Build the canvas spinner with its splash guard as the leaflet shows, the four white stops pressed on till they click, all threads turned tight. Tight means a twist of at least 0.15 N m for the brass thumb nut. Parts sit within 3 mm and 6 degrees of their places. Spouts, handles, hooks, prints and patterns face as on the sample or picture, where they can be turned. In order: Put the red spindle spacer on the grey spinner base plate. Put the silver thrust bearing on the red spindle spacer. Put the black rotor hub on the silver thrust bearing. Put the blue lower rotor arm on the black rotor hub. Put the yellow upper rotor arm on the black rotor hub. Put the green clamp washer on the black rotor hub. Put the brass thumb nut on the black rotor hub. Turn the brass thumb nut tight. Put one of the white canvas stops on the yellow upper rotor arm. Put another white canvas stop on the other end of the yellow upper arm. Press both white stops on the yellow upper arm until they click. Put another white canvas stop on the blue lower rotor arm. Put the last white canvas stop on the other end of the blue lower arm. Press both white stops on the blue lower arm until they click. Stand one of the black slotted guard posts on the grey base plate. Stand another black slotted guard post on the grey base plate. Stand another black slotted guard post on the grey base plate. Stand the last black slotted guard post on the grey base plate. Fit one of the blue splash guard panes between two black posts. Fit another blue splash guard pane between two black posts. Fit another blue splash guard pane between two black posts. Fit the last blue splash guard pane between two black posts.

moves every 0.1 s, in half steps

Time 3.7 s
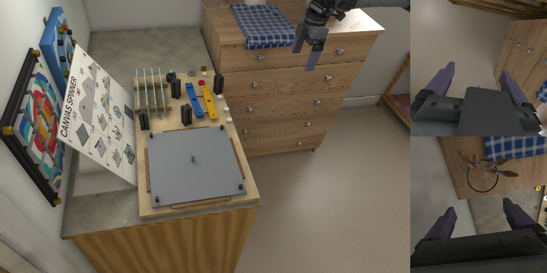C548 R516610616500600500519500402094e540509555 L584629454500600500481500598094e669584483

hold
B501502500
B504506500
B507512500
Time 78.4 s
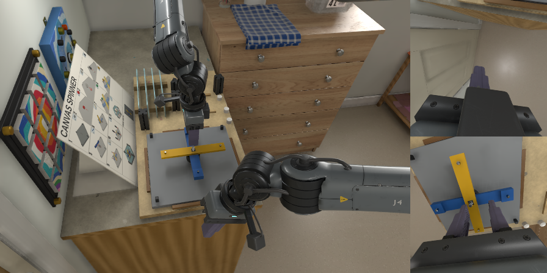C548 R495661395500600499485501599040e476556458 L505654318463593493591537518000e607572295

R491496550502524499500
R487502568502528499500
R483504588500532500500
R480504600500534500500e516476596
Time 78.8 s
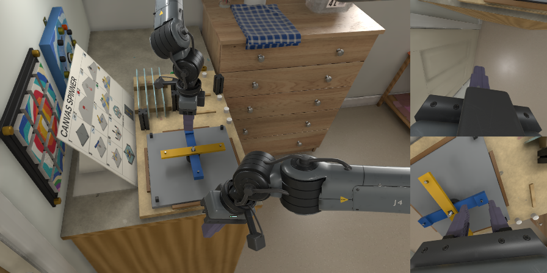C548 R492661412500600500508500600040e478554473 L505654318463593493591537518000e607572295

R479506605500536500500e521470595
R479506605500538500500
R481506604500536500500
R481504604500536500500
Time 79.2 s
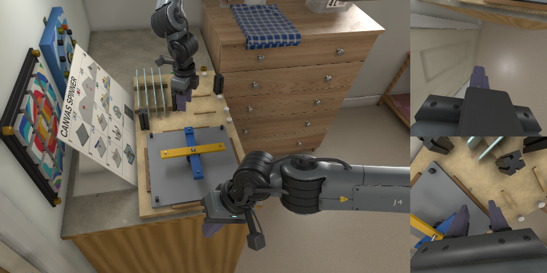C548 R487662435500600500536500593040e484548494 L505654318463593493591537518000e607572295

R481504604500538500500
R481506604500538500500
R478506604500536500500
R479504605500536500503e535464553
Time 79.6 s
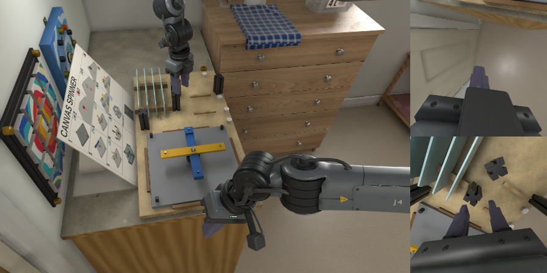C548 R483663455500600499558500581040e493541510 L505654318463593493591537518000e607572295

R479504605500536500500e532464546
R479506605500536500500
R481506604500538500500
R481504604501538502500
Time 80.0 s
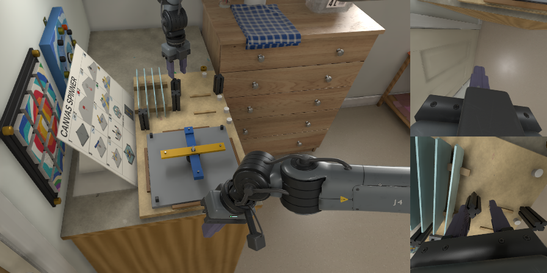C548 R478665479500600499579500562043e501534519 L505654318463593493591537518000e607572295

R479504605501536502500
R478506601500536500500
R482506589500536500500
R486508574500534500500
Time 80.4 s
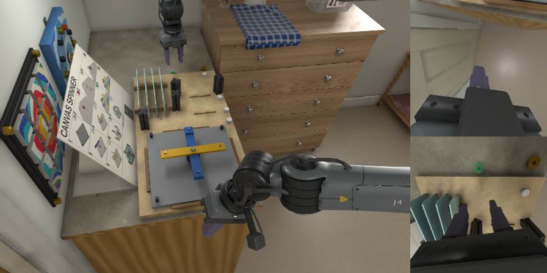C548 R473666503500600500594500534043e506531523 L505654318463593493591537518000e607572295

R489510554500532500500
R493514542500526500500
R492524537500514500500
R492536537
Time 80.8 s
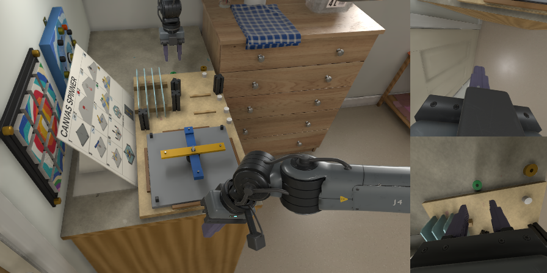C548 R471670513500600499598500519043e506533523 L505654318463593493591537518000e607572295

R493544532e481532477
R496550525
R495554513501500502500
R500554507
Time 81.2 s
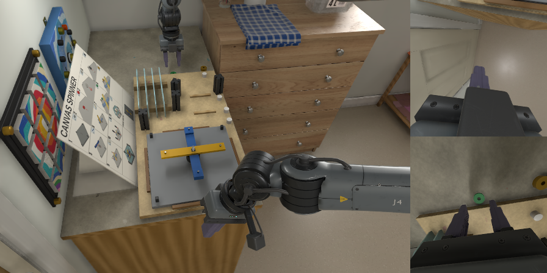C548 R470682517500600499598501519043e503542516 L505654318463593493591537518000e607572295

R501546502
R500532500
R500518500
hold
